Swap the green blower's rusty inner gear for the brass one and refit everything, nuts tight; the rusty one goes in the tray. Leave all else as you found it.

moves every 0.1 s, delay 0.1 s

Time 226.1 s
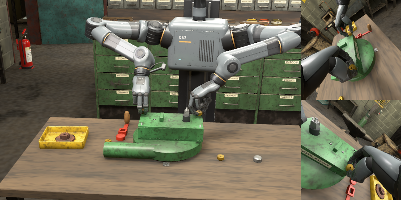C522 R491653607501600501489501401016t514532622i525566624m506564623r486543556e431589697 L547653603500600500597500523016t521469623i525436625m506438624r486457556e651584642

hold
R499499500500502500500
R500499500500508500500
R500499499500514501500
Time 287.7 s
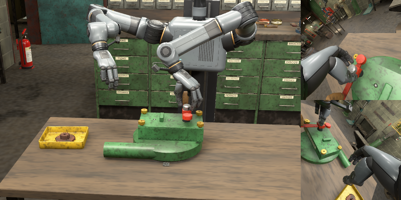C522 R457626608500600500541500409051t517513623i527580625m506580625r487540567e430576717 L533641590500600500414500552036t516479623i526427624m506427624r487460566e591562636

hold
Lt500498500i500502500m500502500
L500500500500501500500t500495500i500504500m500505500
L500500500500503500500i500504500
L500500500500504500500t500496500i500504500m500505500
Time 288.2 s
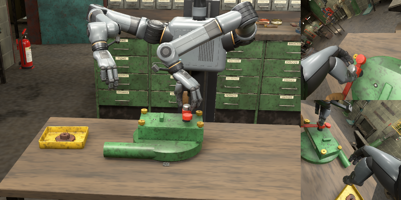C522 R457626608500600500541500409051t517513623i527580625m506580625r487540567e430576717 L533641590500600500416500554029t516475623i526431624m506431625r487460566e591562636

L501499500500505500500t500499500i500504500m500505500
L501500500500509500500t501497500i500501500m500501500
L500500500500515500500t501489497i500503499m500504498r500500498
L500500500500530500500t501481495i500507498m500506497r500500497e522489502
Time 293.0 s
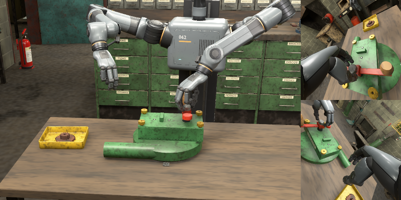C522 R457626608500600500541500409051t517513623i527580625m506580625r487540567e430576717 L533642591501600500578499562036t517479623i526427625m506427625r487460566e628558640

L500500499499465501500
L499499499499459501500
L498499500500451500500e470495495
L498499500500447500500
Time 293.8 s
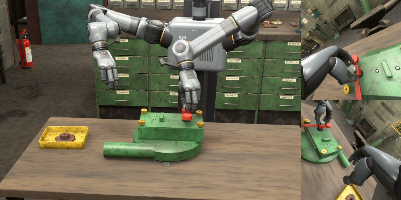C522 R457626608500600500541500409051t517513623i527580625m506580625r487540567e430576717 L533641590500600499450501587036t517479623i526427625m506427625r487460566e601557637

L499500501501449500500
L499501502501467500500
hold
L500500501500498500500
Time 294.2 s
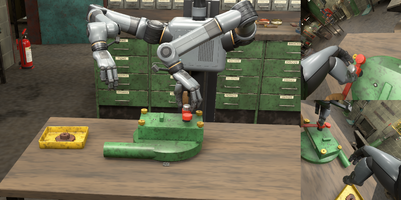C522 R457627608500600500541500409051t517513623i527580625m506580625r487540567e430576718 L533642590500600500415500552036t517479623i526427625m506427625r487460566e590562636

hold
hold
L500500500500502500500t500499501i500503500m500503500
L500500500500503500500t500496501i499506500m500506500e500496502
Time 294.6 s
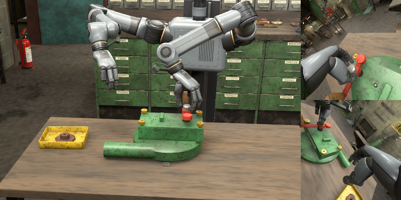C522 R457626608500600500541500409051t517513623i527580625m506580625r487540567e430576717 L533642590500600500415500553035t517479623i526428625m506427625r487460566e590562636

L501499500500504500500t500495500
L500499500500505500500t500494500i499506500m500506500
L500500500500509500500t500497499i500501499m500502499
L500500500500516500500t501491498i500504499m500504498r500500499
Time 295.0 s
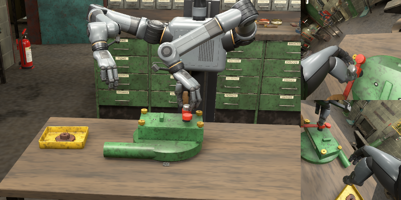C522 R457626608500600500541500409051t517513623i527580625m506580625r487540567e430576717 L533641590500600500420500560026t517475624i525433625m506432625r487460566e592560637

L501500500500531500500t501484496i499507498m500507497r500500497
L501500500500545500500t501481494i499510497m500509496e538488501
L502500501500552500500r500500497
L502500500500554500500t501481495i499509498m500510497r500500497e549496502
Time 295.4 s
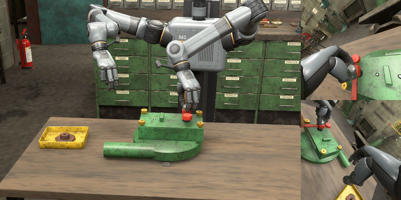C522 R457626608500600500541500409051t517513623i527580625m506580625r487540567e430576718 L532642590501600500469501595023t517473623i525434624m506433624r487459563e606556637

L502499500500553500500t501481495m500509497
L502499500500553500500r500500497e547506504
L502500499501552501500
L503500499501551501500r500499497e528504506
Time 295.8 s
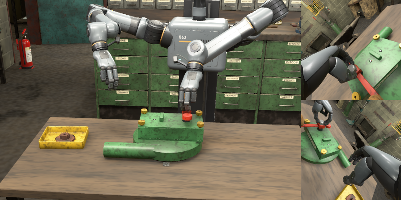C522 R457626608500600500541500409051t517513623i527580625m506580625r487540567e430576718 L533642591501600500546500589023t518473623i525434625m506433624r487459560e625558639

L503500498500544501500e512495507
L502500498500535500500
L501500497500530500500t500481494i499510497r500499498e506509497
L501500497500531500500
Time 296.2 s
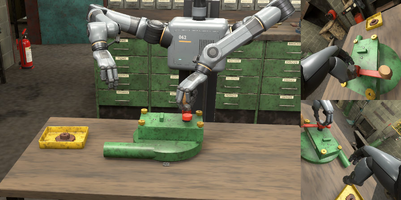C522 R457626608500600500541500409051t517513623i527580625m506580625r487540567e430576717 L533642591501600500587499549023t518473624i525434625m506434624r487458558e629559640

L502500496500532500500
L502500496500533500500
L501500496500536500500
L501500496501542500500
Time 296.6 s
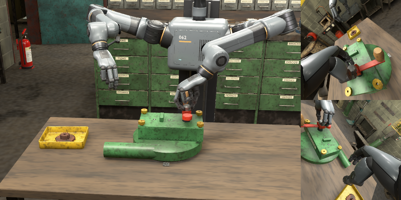C522 R457626608500600500541500409051t517513623i527580625m506580625r487540567e430576717 L533642591501600499600499501023t518473623i525434625m506433624r486458556e631573634

L501500496501548500500e473533482
L500500496501551501500e461527484
L499500496501553500500e450522488
L499499496500554500500e441517491
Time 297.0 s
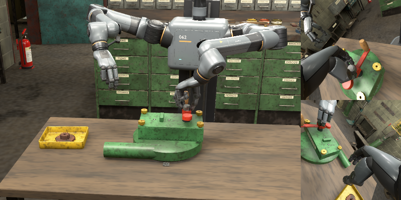C522 R457626608500600500541500409051t517513623i527580625m506580625r487540567e430576717 L534642591500600499573499432023t518473623i525433625m506433624r486458556e616585627

L498500497500554500500t499482495r500499500e437512497
L497500497500554500500
L497499498500549499500
L497499499501529499500
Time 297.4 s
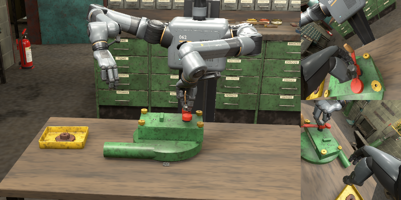C522 R457626608500600500541500409051t517513623i527580625m506580625r487540567e430576717 L534642590499600500505500400023t518472623i525432625m506432625r486457556e592590628

hold
hold
hold
L499500500
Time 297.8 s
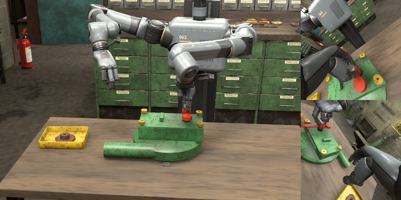C522 R457626608500600500541500409051t517513623i527580625m506580625r487540567e430576717 L534642590500600501496501400023t517472623i525433625m506432625r486457556e588590628

hold
hold
hold
L498500500500497500500t499486496i499509498m500509497
L497499500500493500500t500495499i500503499m500504499
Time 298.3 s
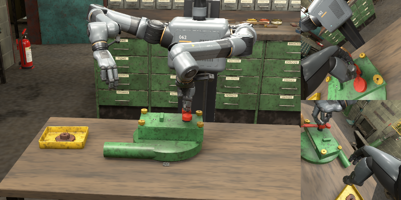C522 R457626608500600500541500409051t517513623i527580625m506580625r487540567e430576717 L534642590500600501496501400023t517472623i525433625m506432625r486457556e589590628

L497499500500487500500t500501500i500499500m500499500
L498500500500480501500i500499500m500499500
L499500500500466501500t500502500i500499500m500498500e540498494
L500500500500453500500t500502500i500499500m500498500
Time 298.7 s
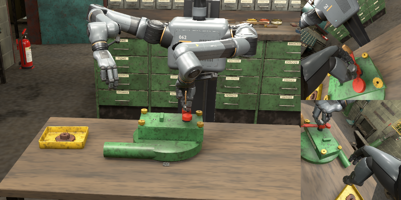C522 R457626608500600500541500409051t517513623i527580625m506580625r487540567e430576718 L533642590500600500521500402027t517474623i526430625m506430625r486457556e599590626

L502499500500446500500t500505500i500497500m500496500r500501501e561491500
R502500500 L502499501500445501500i500497500r500501505
R501500500 L501499501501446501500t500504500i500497499r500503506e554480512
L500500501501447501500i500499499r500502507
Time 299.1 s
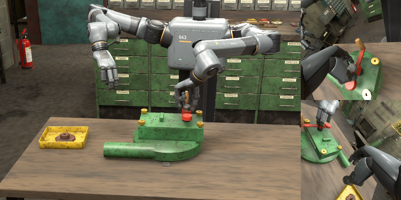C522 R457627608500600500541500409051t517513623i527580625m506580625r487540567e430576717 L534642590501600499584499446035t517478623i526427625m506427625r487458559e623584629

L500500501500450501500r500501505
L499500502500454501500i500501500m500501499r500500504e520464517
L499500502500458501500e506457517
L499499501500463501500
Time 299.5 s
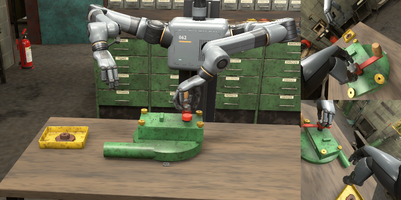C522 R457626608500600500541500409051t517513623i527580625m506580625r487540567e430576717 L534642590501600500599499516036t517479623i526427624m506427624r487460566e632569636

L500499501500467501500
R499500500 L499500501500468500500e488473510
L499501501500467500500
L499500500499464500500
